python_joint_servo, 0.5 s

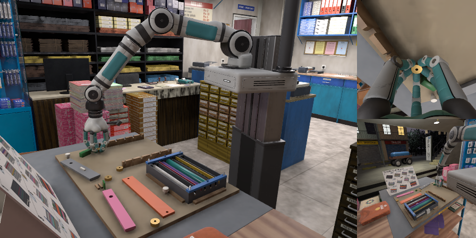R joints 6 70 72 0 38 -36, 684 -64 28, 0 0 -100, 86 50 0, 20, tips 0 -18 146, 18 -6 146, 11 15 146, -11 14 147, -16 -5 146. Torso joints 886. Base. Camera 689 1080 485, -30 -91 -27, -95 31 2
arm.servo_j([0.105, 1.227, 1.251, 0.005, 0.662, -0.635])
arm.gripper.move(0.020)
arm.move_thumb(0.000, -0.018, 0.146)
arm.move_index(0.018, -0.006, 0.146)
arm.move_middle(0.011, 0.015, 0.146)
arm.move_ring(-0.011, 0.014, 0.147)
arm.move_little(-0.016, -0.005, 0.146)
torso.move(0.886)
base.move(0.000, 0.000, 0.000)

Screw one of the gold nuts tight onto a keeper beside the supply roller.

arm.servo_j([0.087, 1.108, 1.358, 0.003, 0.676, -0.868])
arm.gripper.move(0.005)
arm.move_thumb(0.000, -0.010, 0.142)
arm.move_index(0.009, -0.002, 0.141)
arm.move_middle(0.004, 0.007, 0.140)
arm.move_ring(-0.004, 0.005, 0.141)
arm.move_little(-0.006, -0.003, 0.141)
